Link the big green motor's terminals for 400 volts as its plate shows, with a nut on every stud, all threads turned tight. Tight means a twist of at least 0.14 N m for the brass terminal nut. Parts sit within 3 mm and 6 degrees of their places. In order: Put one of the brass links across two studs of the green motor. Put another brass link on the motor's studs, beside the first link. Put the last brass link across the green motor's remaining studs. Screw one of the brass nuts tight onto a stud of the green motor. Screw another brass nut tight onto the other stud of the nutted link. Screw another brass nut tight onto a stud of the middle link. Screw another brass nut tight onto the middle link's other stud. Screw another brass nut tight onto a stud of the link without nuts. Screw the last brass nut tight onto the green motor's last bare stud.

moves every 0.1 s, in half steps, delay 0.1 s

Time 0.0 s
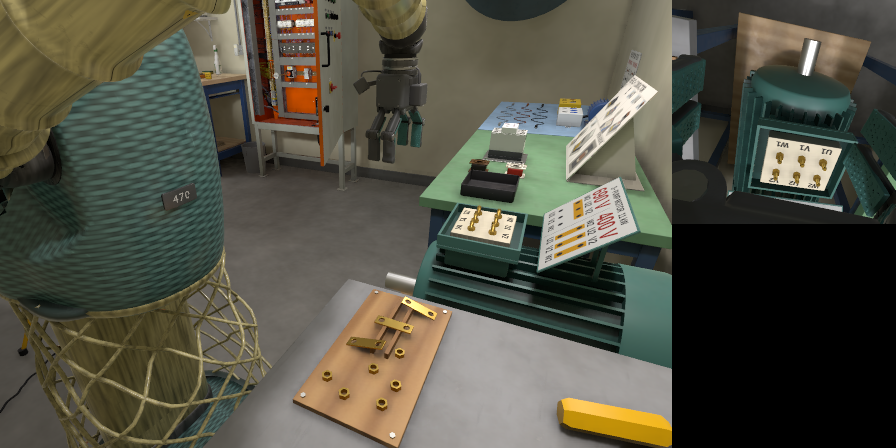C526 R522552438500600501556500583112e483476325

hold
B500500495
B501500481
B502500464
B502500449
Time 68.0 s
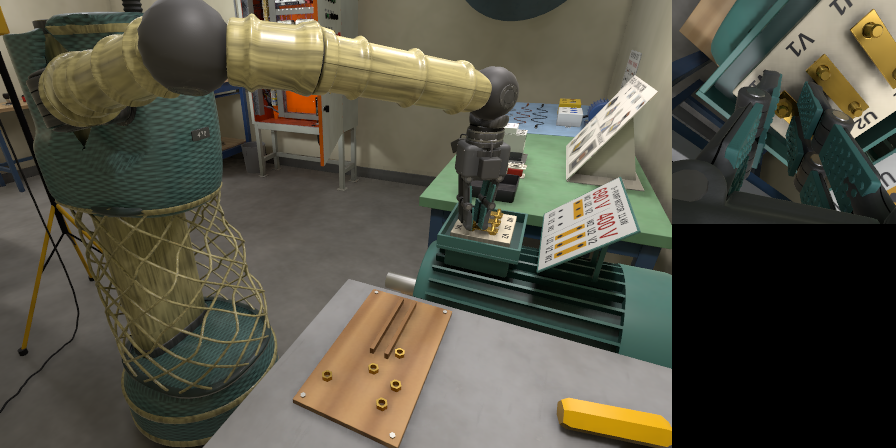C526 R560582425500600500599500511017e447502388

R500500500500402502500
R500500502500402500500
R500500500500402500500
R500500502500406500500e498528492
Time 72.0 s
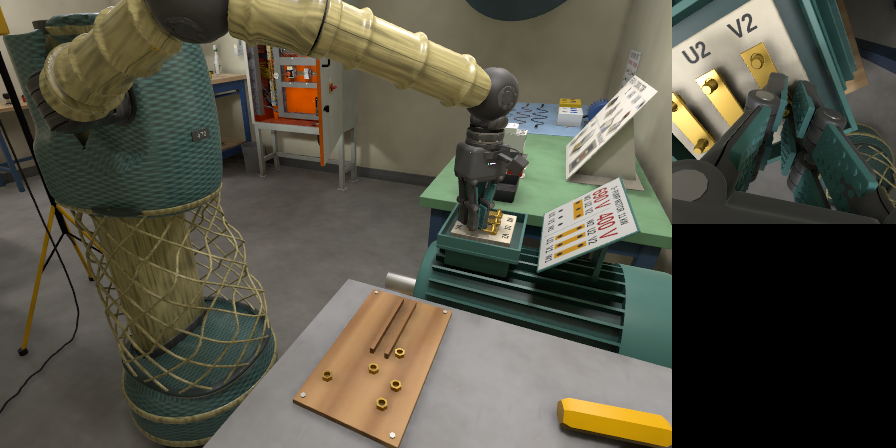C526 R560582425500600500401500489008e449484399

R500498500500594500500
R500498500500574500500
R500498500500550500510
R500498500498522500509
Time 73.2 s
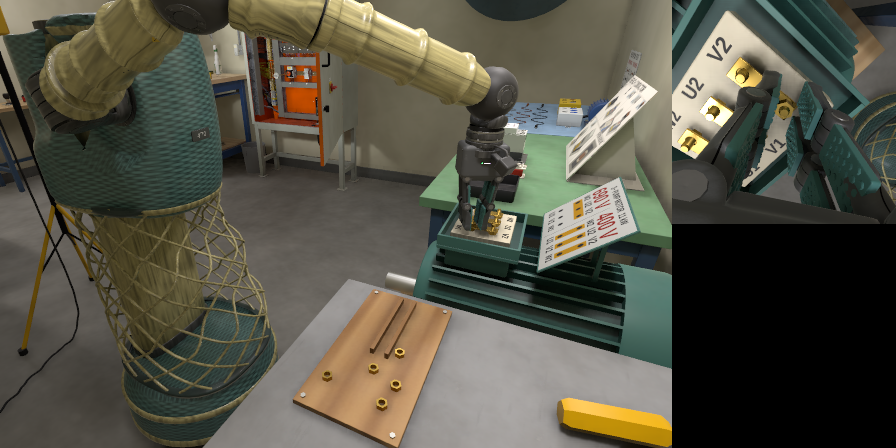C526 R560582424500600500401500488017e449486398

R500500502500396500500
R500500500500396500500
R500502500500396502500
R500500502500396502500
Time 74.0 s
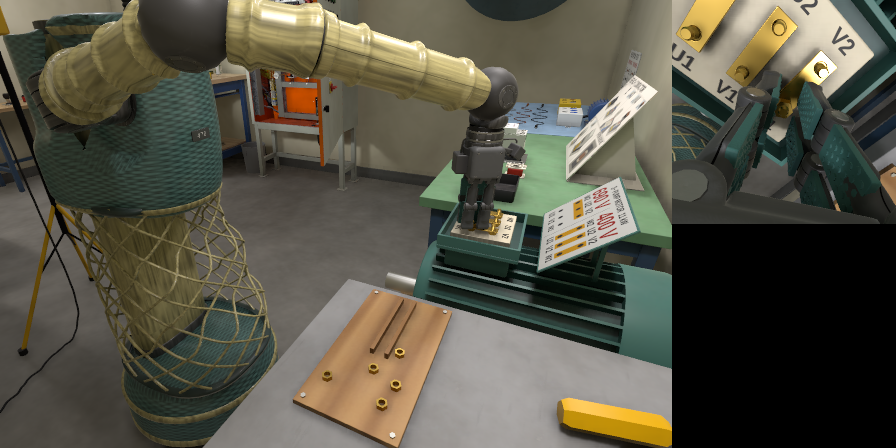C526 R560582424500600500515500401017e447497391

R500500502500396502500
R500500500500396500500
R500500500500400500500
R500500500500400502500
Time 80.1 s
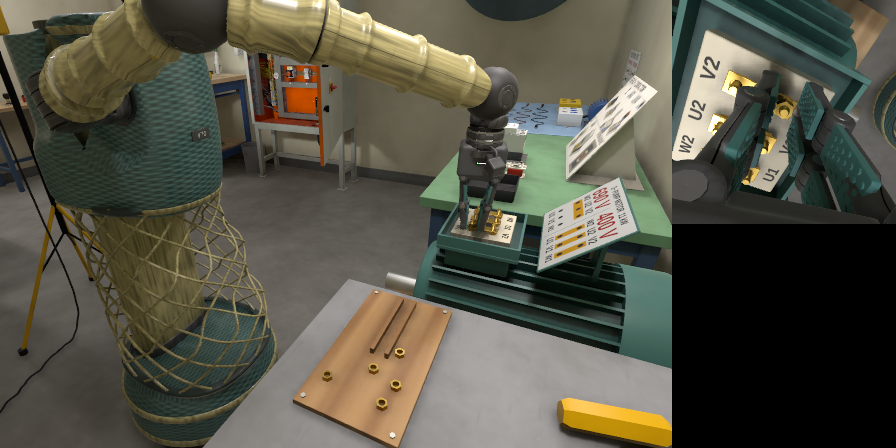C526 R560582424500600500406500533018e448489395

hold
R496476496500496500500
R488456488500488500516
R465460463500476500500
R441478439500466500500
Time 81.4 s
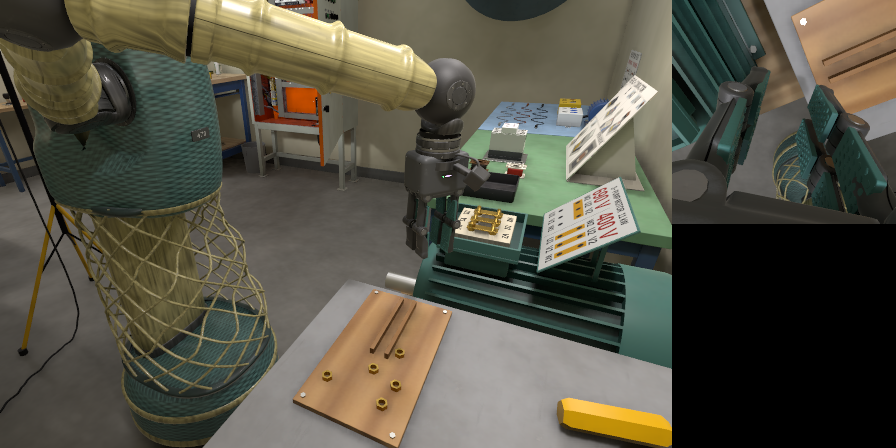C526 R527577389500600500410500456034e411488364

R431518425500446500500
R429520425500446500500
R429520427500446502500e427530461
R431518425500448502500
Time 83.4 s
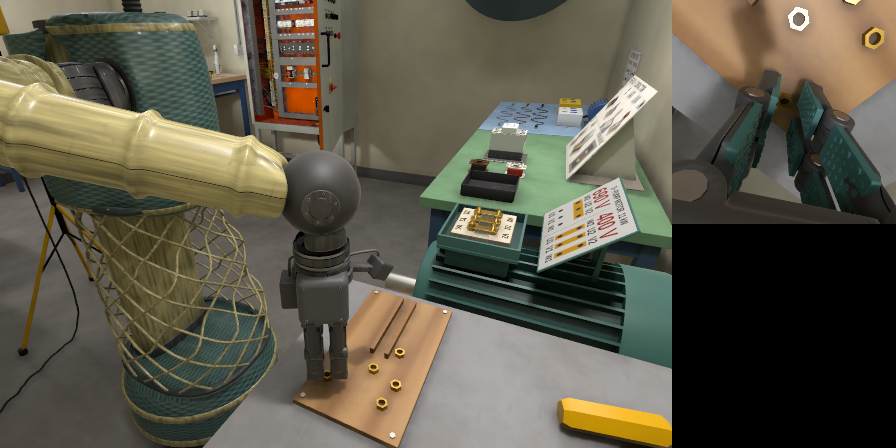C526 R488595347500600500502500400018e373503347

R500514500
hold
R500500502
R500500502500500500482
hold
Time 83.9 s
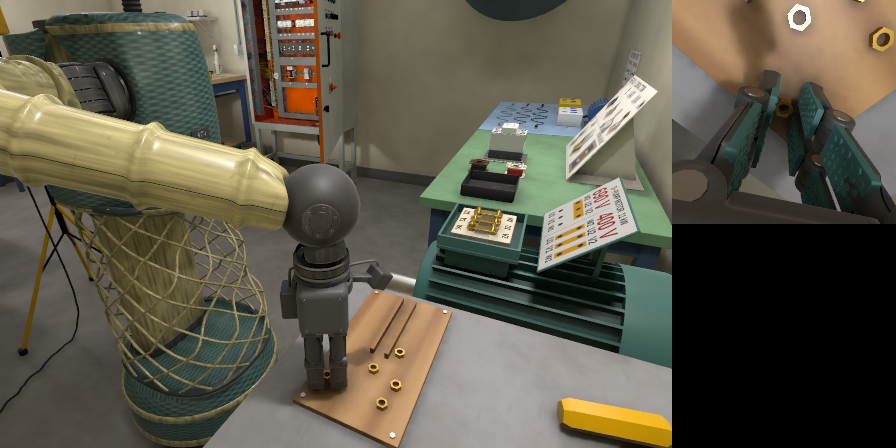C526 R488597347500600500502500400019e373504347

hold
hold
hold
hold
R506474506500492500500
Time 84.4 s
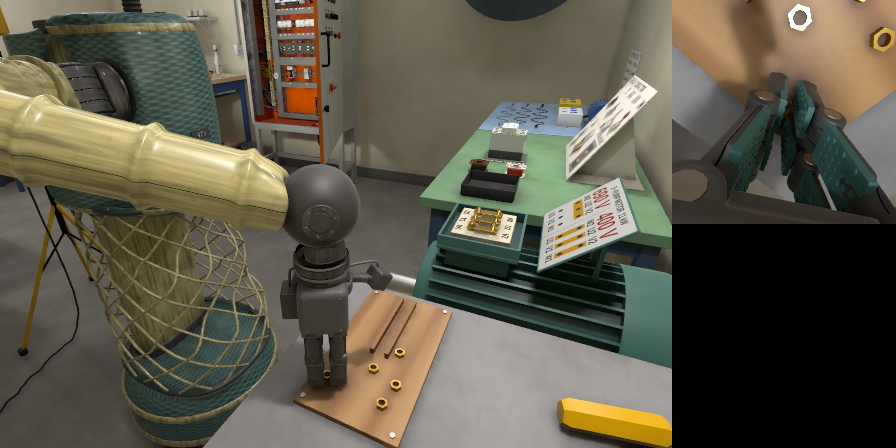C526 R488597347500600500502500400008e373504347

R516452516500480500500
R541450539500460500500e532488509
R565460561498444502500
R579470572498434502500
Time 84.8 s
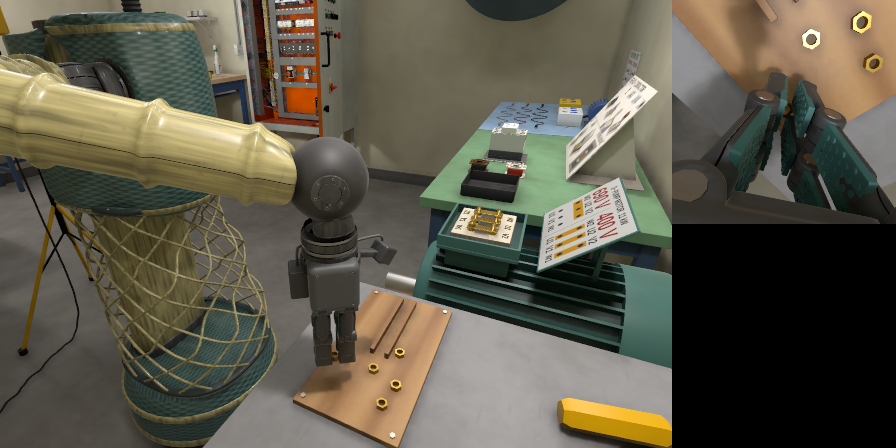C526 R495588353500600500524500403008e380501349

R581474574500430500500
R579476574502426500500
R581478574500422500500
R581478574500420500500
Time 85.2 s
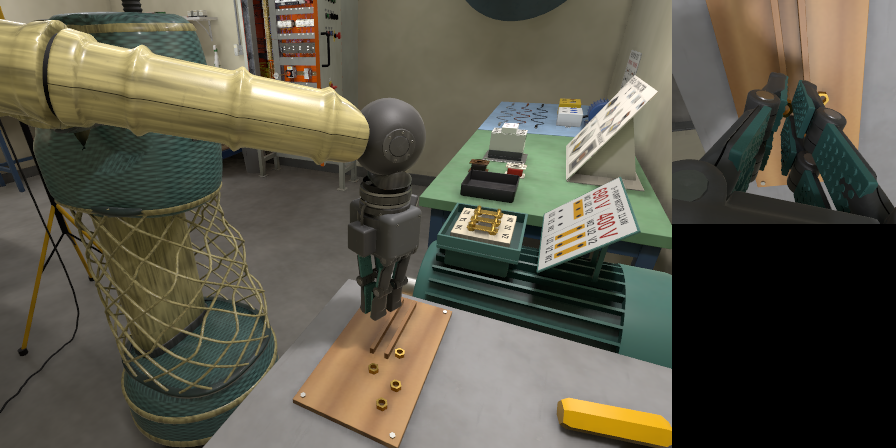C526 R510583366500600500566500425008e394499353

R581476574500418500500
R579478574500416498500
R579478574500414498500
R579478574500414500500
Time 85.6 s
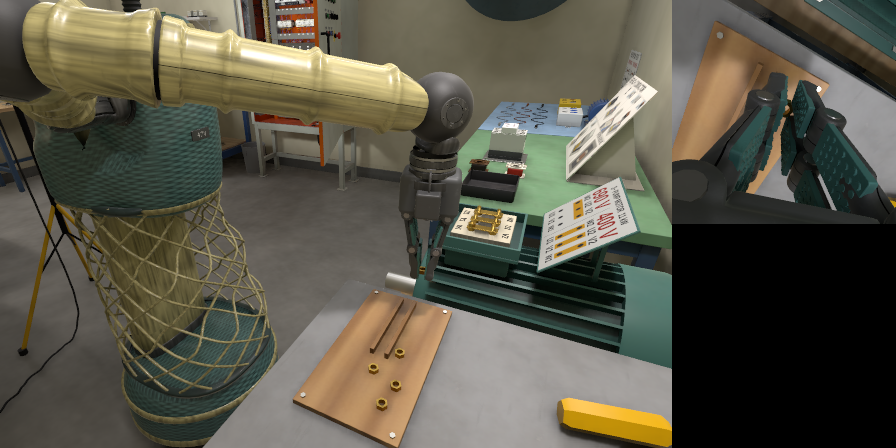C526 R530578385500600500599500487008e416499364

R579480574500416500500
R581482574500416500500e577514553
R581484574500418500500e577520557
R579490574500420498500e573518559
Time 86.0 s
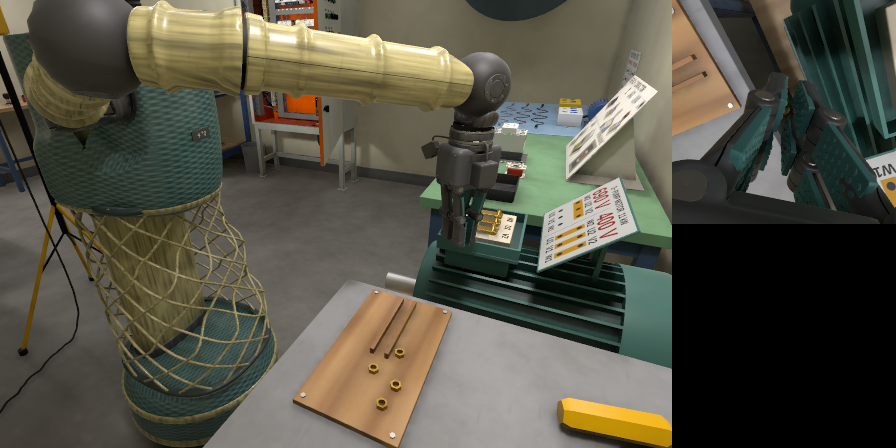C526 R548574401499600500586501550008e434502376

R577494571500422498500
R567498563500426498500
R555504551498430498500
R539510535498434498500
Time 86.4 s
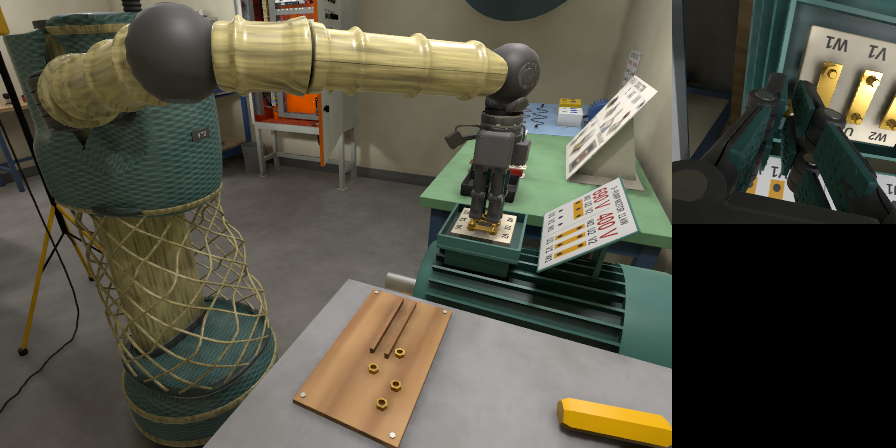C526 R563573414500600500551500586008e446505387

R522518520500444500500
R510518510500468500500
R502514502500490500500
R500510500
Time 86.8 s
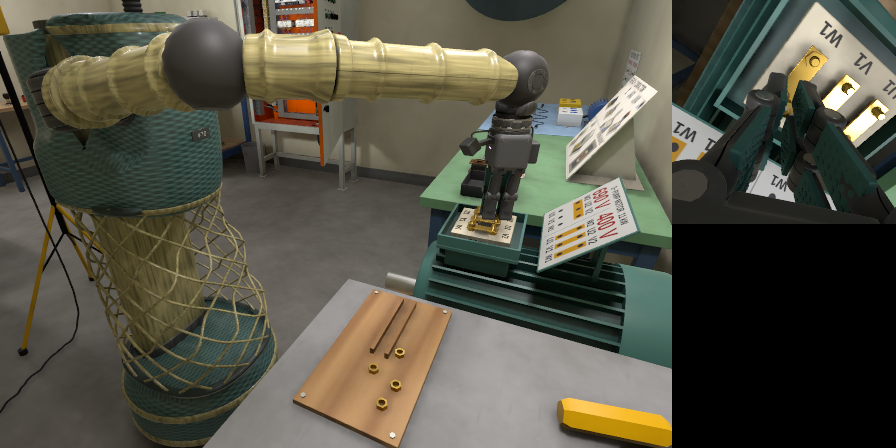C526 R569576420500600500513500599008e452508393

R500506500
R500504500
hold
hold
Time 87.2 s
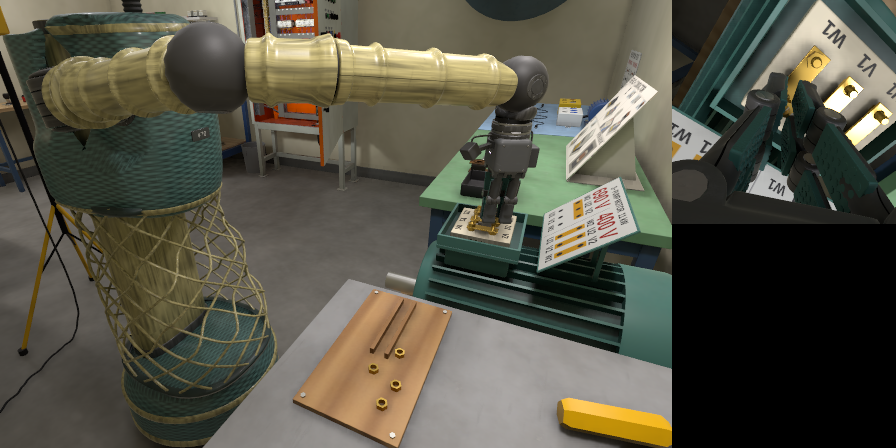C526 R569578420500600500513500599008e452509393

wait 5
R498502502
R498506502
R500508500
R500506500
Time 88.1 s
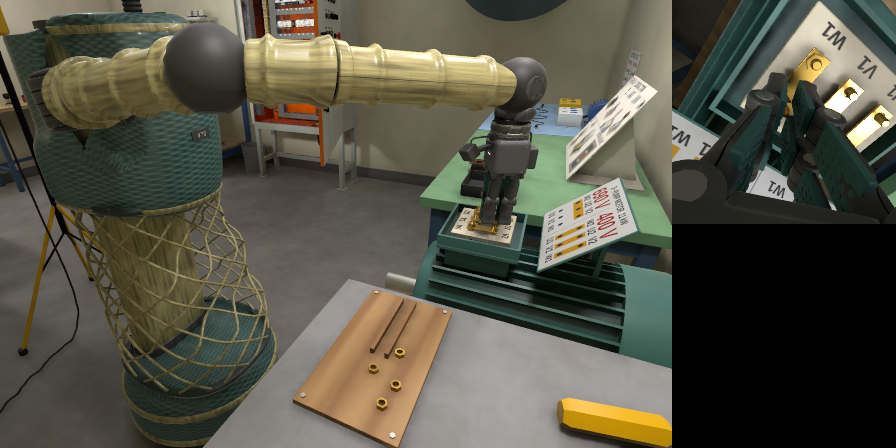C526 R568578420500600500513500599008e452509393

R500506502
R500506500
R500508500
R500508500
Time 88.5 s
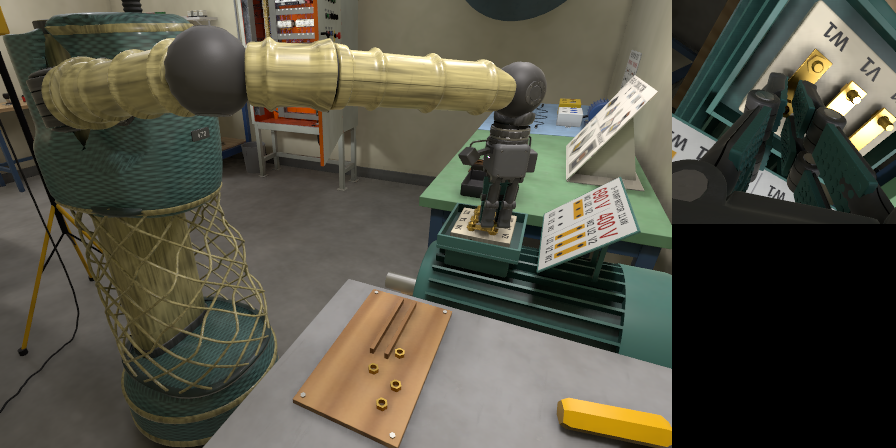C526 R569580420500600500513500599008e452510393

hold
hold
R500502500500542500500e498482504
R500502500500584500500
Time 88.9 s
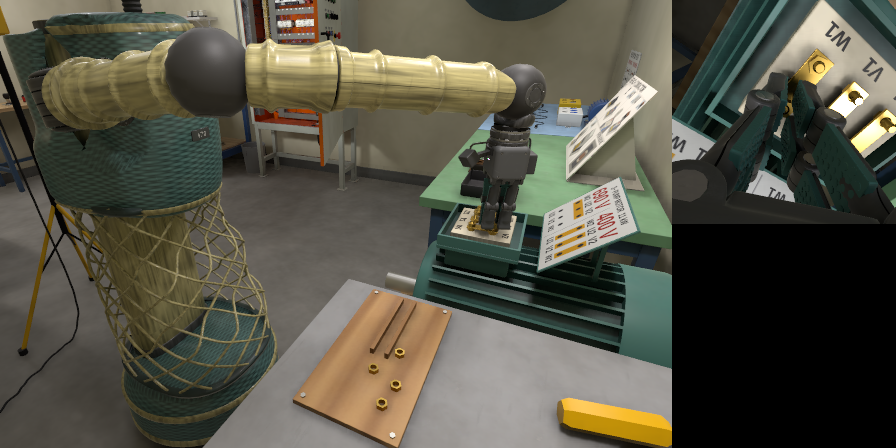C526 R569581420500600500525500597008e452509393

R500502500498598500500
R500502500498598500500
R500502500500600498500
R500502500500600498500
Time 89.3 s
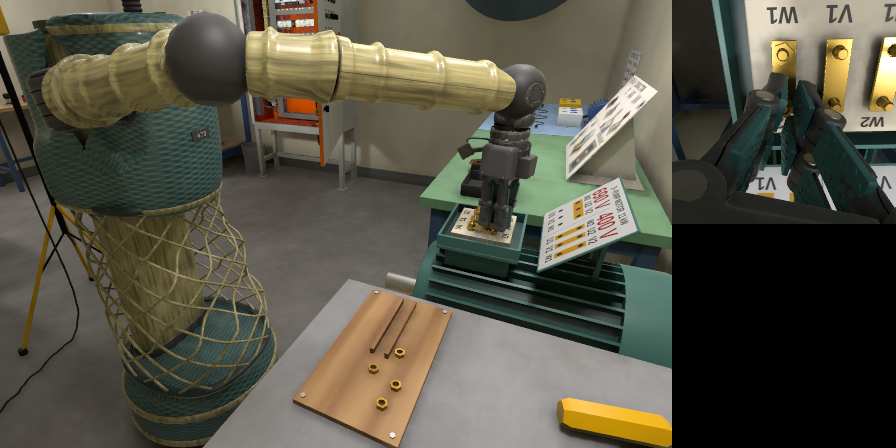C526 R569581420500600500579500561008e452507394

R500502500500600500500
R500502500500598500500
R500502500500600500500
R500502500500602500500
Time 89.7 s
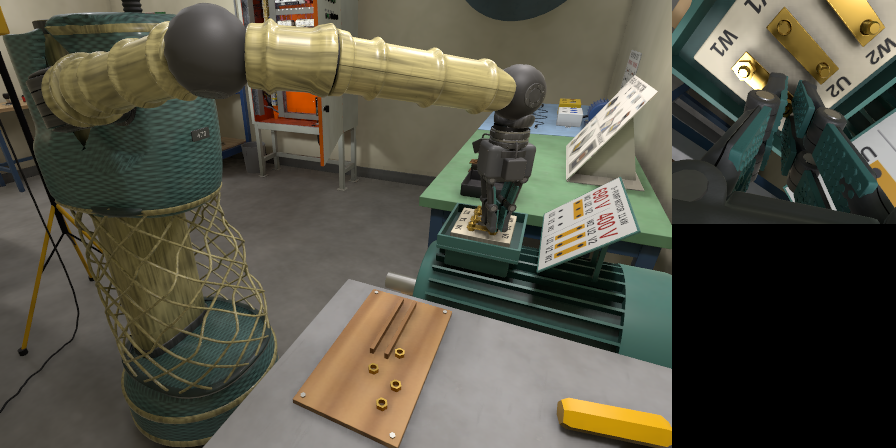C526 R569581420500600500599500489008e452504395

R500502500498604498500
R500502500498604498500
R500502500500604500500
R500502500500604500500e502478512
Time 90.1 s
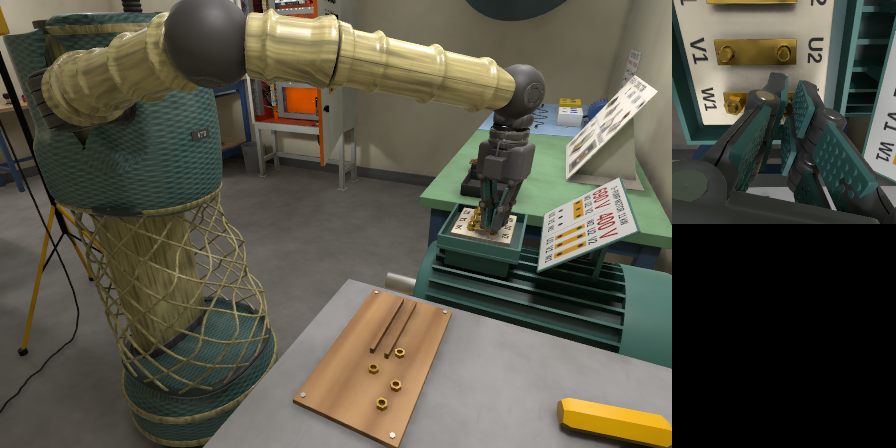C526 R569581420500600500554500416008e453500397

R500502500500604498500
R500502500500602498500
R500502500500604500500
R500502500500606500500
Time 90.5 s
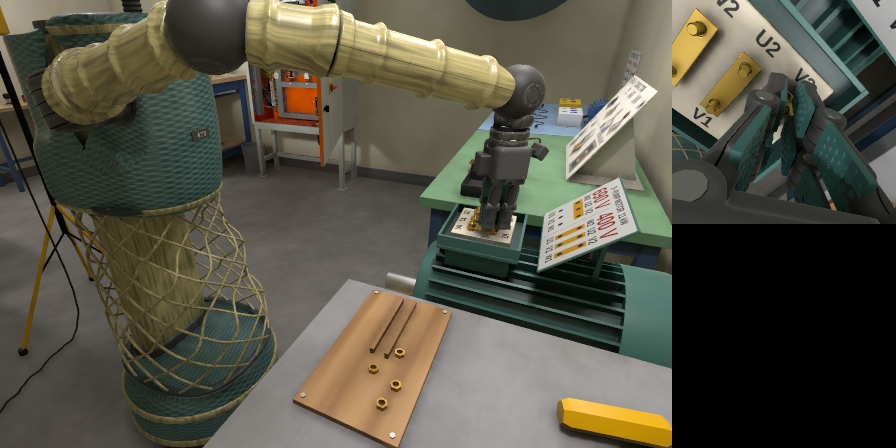C526 R569581420500600500477500403008e453495399

R500502500500604500500
R500502500500602500500
R500502500498602500500
R500502500498604500500e504474520
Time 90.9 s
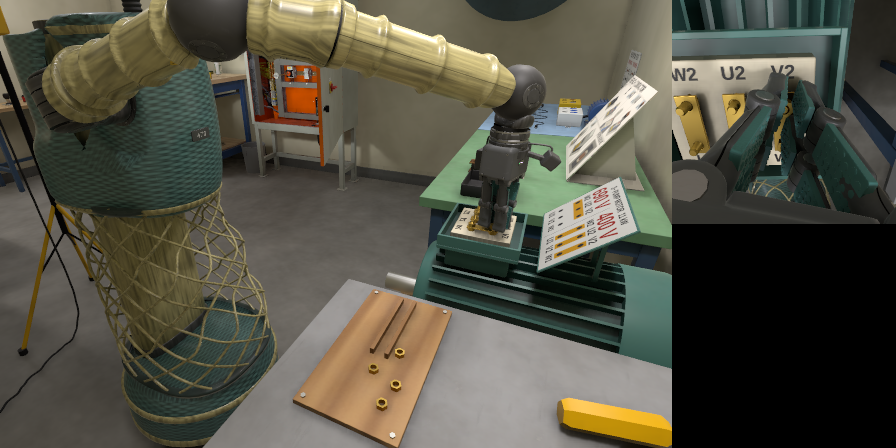C526 R569581420500600500420500439008e454492401

R500502500500604500500
R500502500500604500500
R500502500498604500500
R500502500498594500500
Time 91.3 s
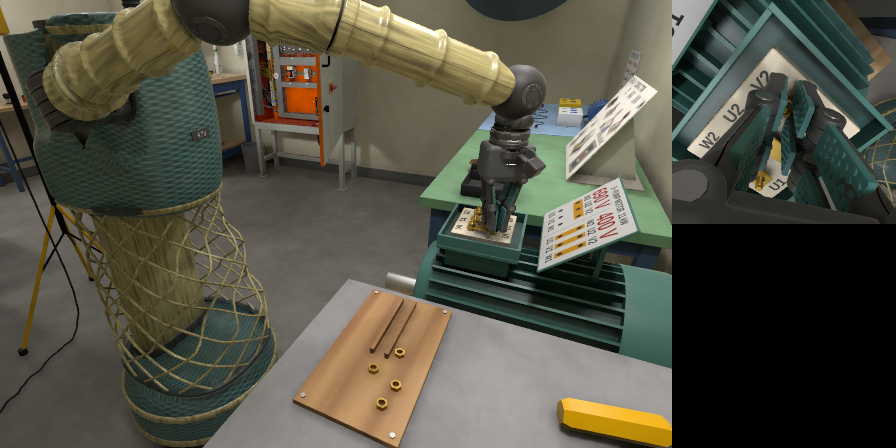C526 R569581420500600501401500515008e455487405

R500502500500574498500
R500502500500550500510
R500502500498522500509
hold
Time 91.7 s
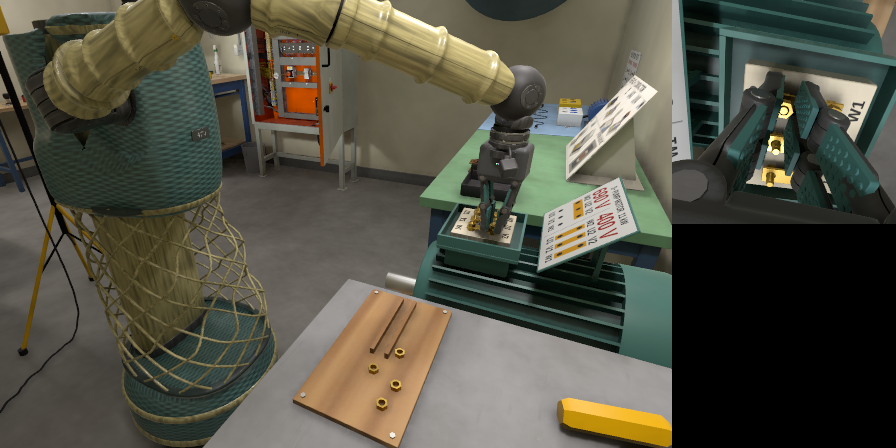C526 R569582420500600500420500560018e455484408

R500496502500500500500
R500496500500480500500
R500500500500438500500e496508490
R500502500500408500500
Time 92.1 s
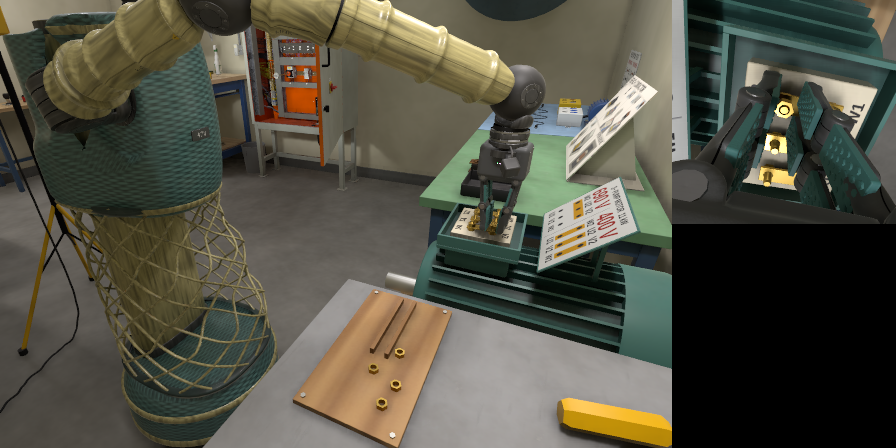C526 R569581420500600500409500542017e455485407

R500500502500398502500
R500500500500396502500
R500500500500396500500
R500500500500396500500
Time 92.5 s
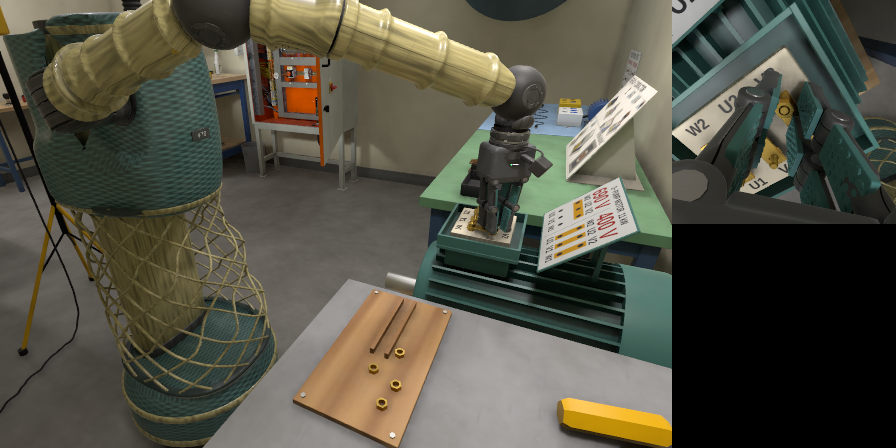C526 R569581420500600500407500465017e454490403

R498500500500396500500
R500500500500396500500
R500500502500398502500
R500500502500396502500
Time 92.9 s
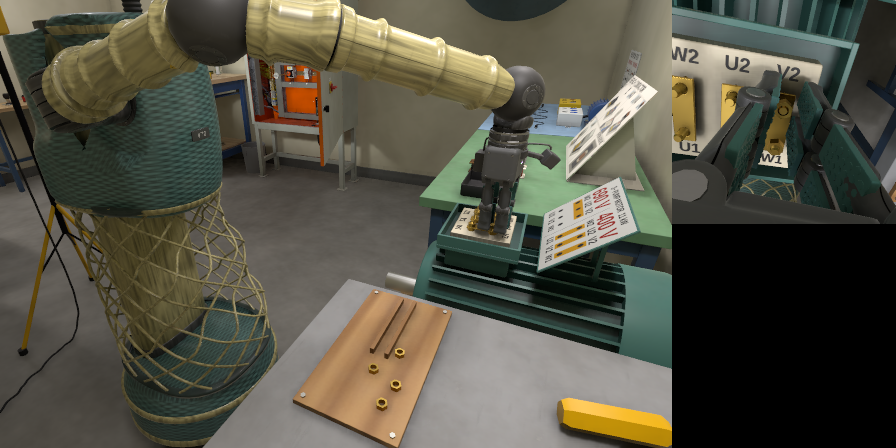C526 R569581420500600500451500413017e453494400

R500500500500396500500
R500502500500396500500
R500500500500396502500
R500500502500396502500
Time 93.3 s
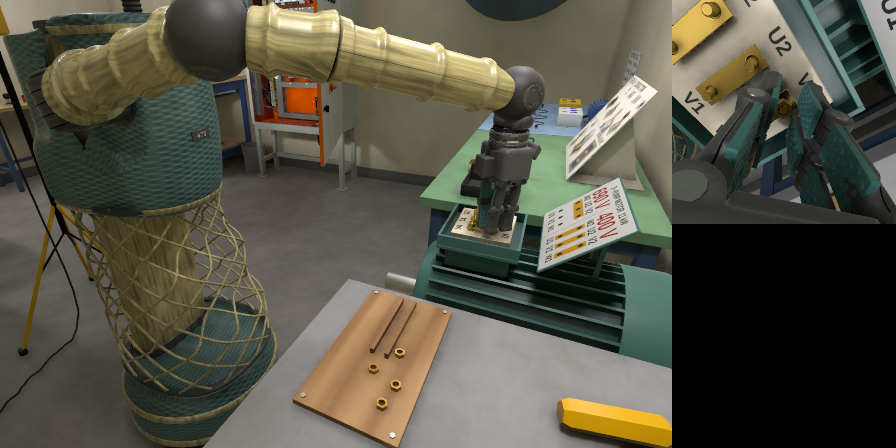C526 R569581420500600500538500407017e453499397

R500500502500396500500
R500500500500396500500
R500500500500398500500
R500500502500400502500
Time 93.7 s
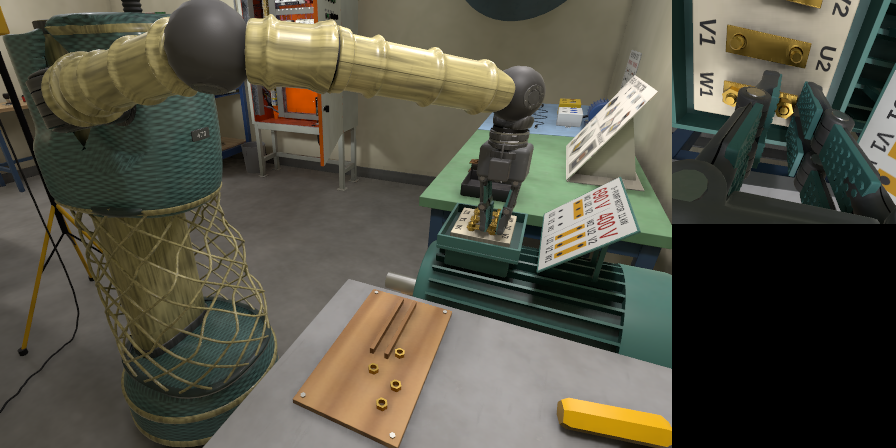C526 R569581420501600500593499462017e452503395

R498500500500402502500
R500500500500402500500
R500500500500402500500
R500500502500400502500
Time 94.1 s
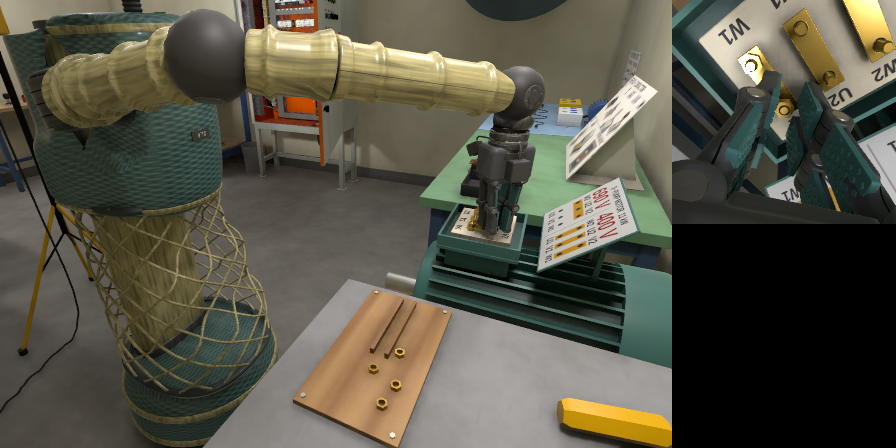C526 R569581420500600500593500536017e452506394

R500500502500400502500
R500500502500400500500
R500500500500402500500e498518494
R500500500500418500500e500522494
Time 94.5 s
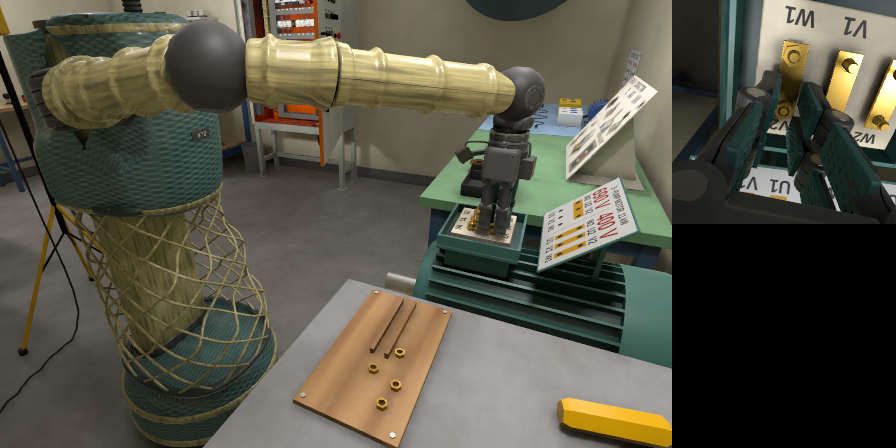C526 R569581420500600500551500586017e452509393

R500502500500436500483
R500500500500462500500
hold
hold
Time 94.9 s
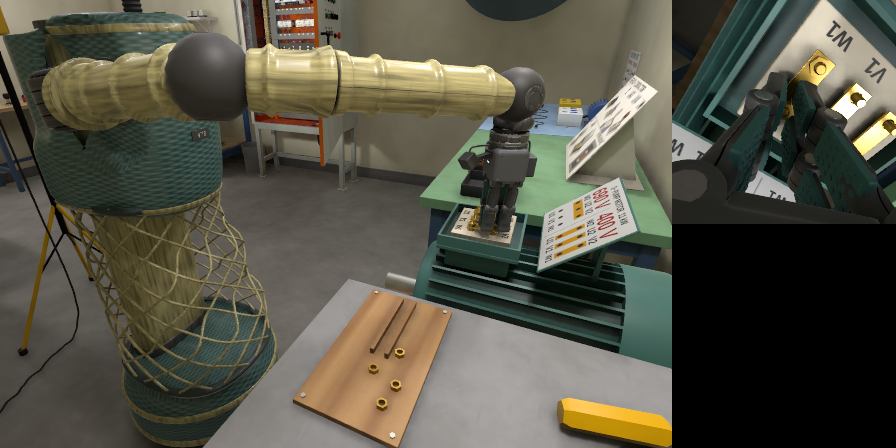C526 R569582420500600500512500599008e452512392

hold
R500498502500500500500
hold
hold
R500498500500542500500e502488504
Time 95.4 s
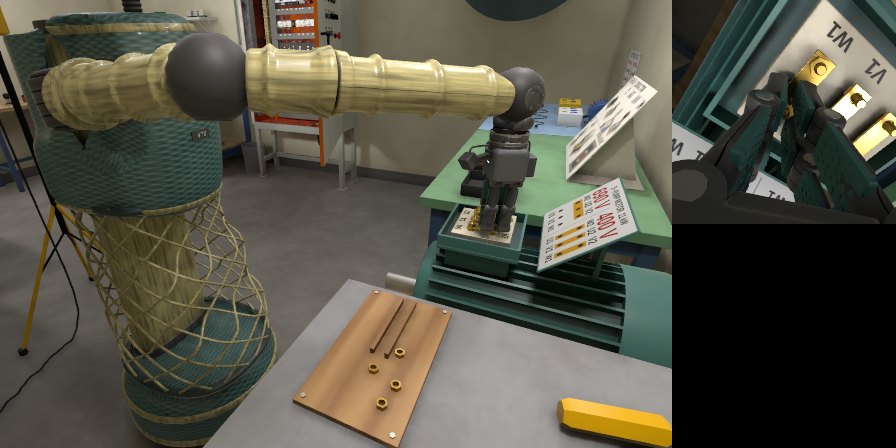C526 R569582420500600500512500599008e452512392

R500498500500584500500
R500498500500598500500
R500498500500600500500
R500498500500600500500
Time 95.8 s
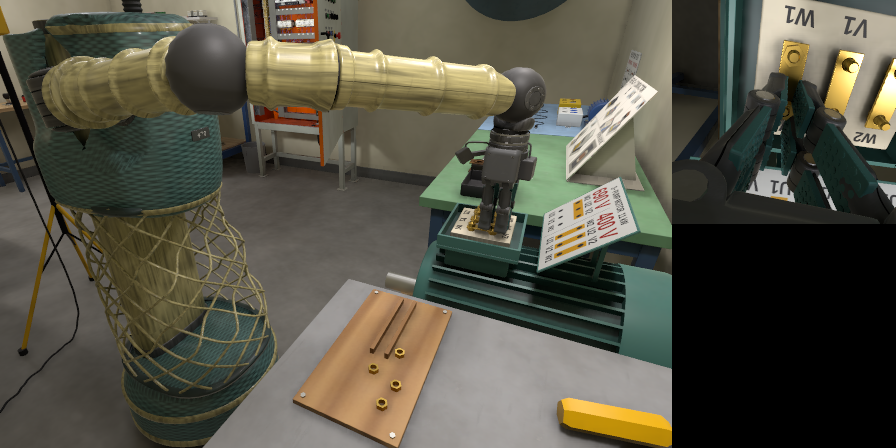C526 R569582420500600500573500568008e452509393

R500498502498598498500
R500498502498598498500
R500498500500598500500
R500498500500600500500
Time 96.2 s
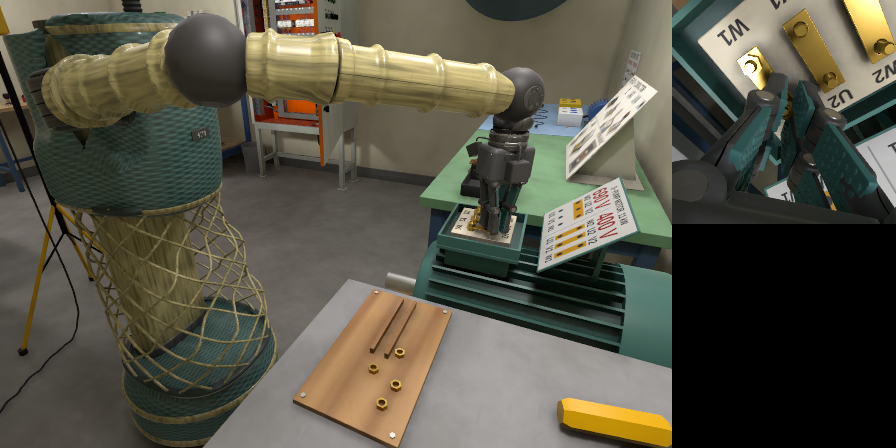C526 R569582420500600500600500499008e452506394

R500498500500600498500
R500498500500598498500e500478506
R500498500500602498500
R500498500500604498500
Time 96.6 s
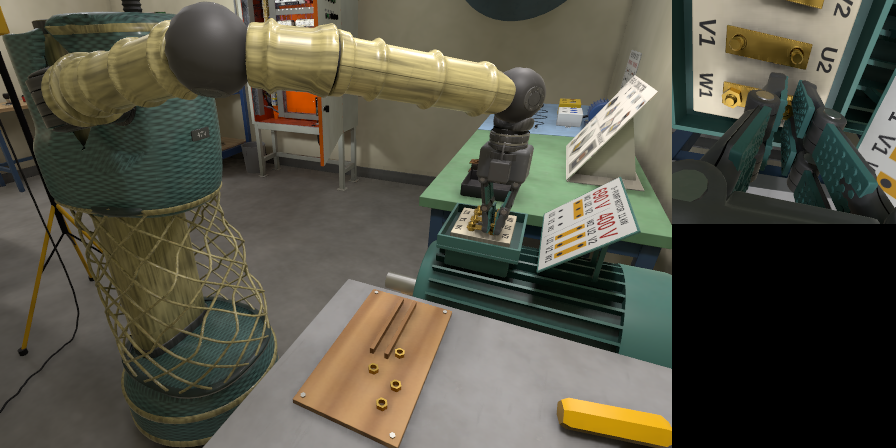C526 R569582420500600500571500430008e453502396

R500498500500604500500
R500498500500604500500
R500498500498602498500
R500498500498604500500
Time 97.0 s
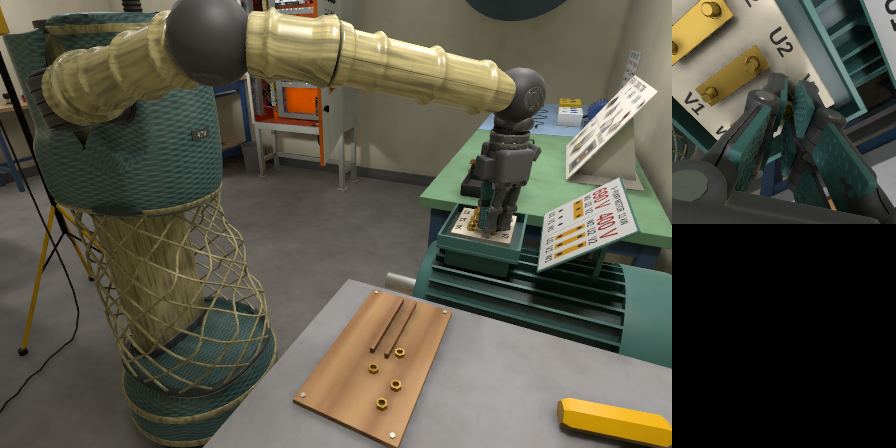C526 R569582420500600500500500400008e453499397

R500498500500604500500
R500498500500602498500
R500498500498604498500
R500498500498606500500
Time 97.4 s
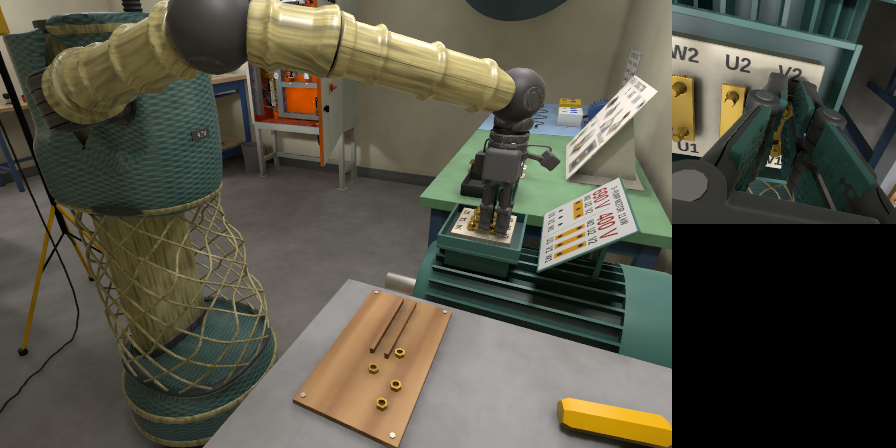C526 R569582420500600500428500430008e454495399

R500498500500604500500
R500498500500602498500e504472518
R500498500498604500500
R500498500498604500500
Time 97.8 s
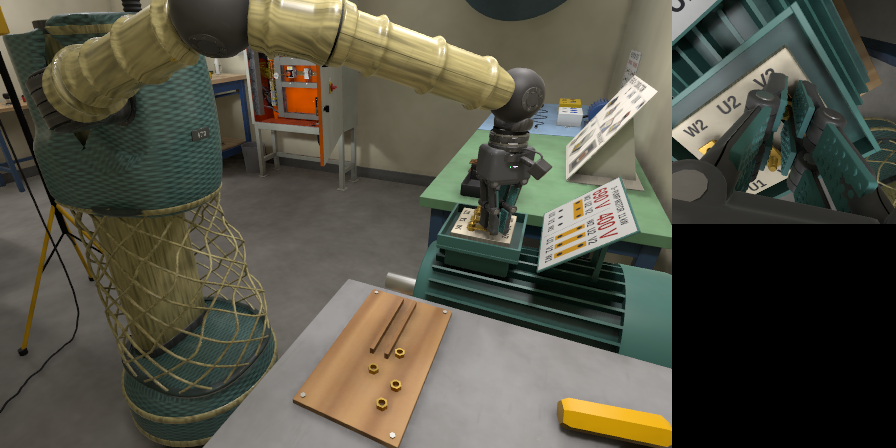C526 R569582420500600500400500503008e454490403

R500498500500596500500
R500496500500576500500
R500496500498552500510
R500496500498526500509
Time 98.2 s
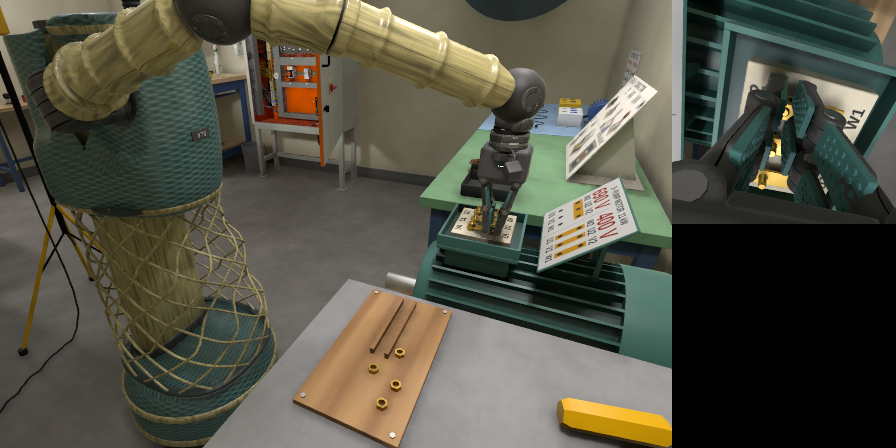C526 R569582420500600500419500558013e455486406

hold
hold
R500502500500482500500
R500500502500442500500
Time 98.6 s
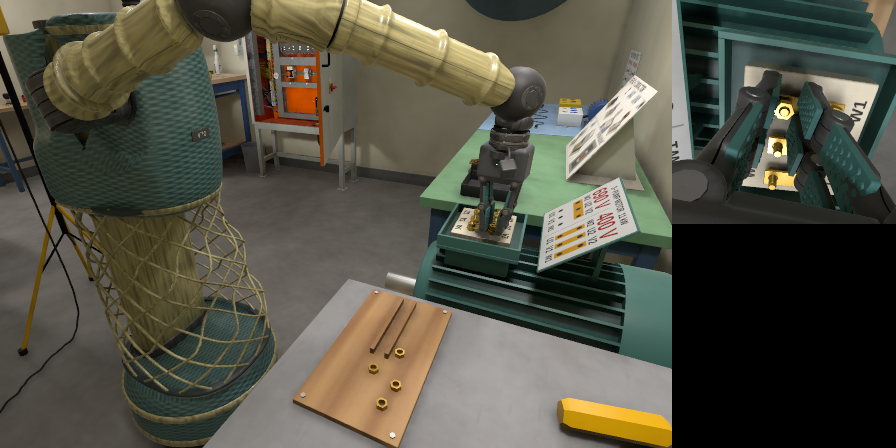C526 R569582420500600500417500556017e455486406

R500500502500410500500
R498500500500398500500
R498500500500396502500
R500500500500396502500
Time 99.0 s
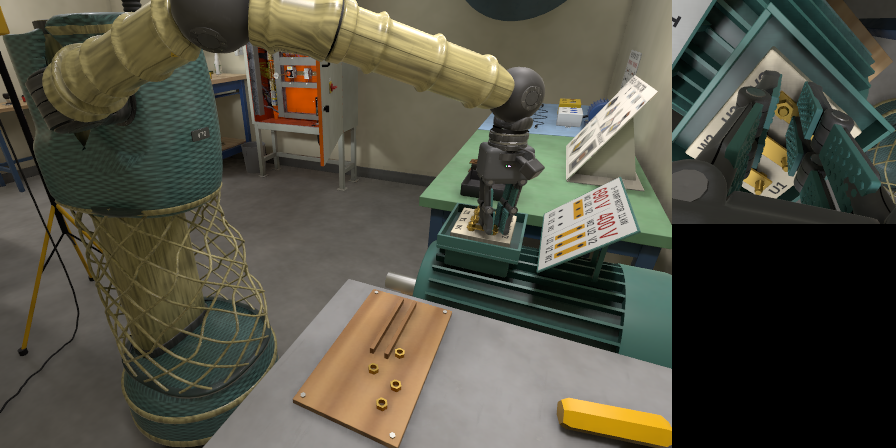C526 R568582420500600500401500486017e454491402

R500500500500396500500
R500500500500396500500
R500500502500396502500
R500500502500398502500
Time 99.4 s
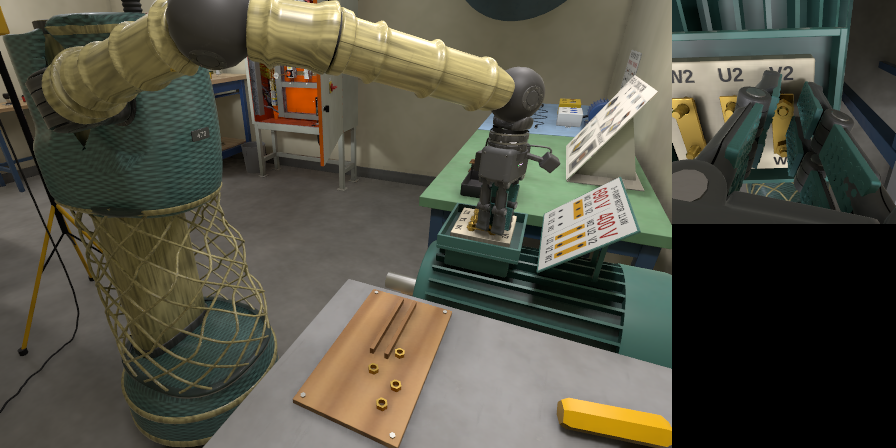C526 R569582420500600500434500425017e453495399

R500500500500396500500
R500498500502396500500
R500500500500398502500
R500502502500398500500
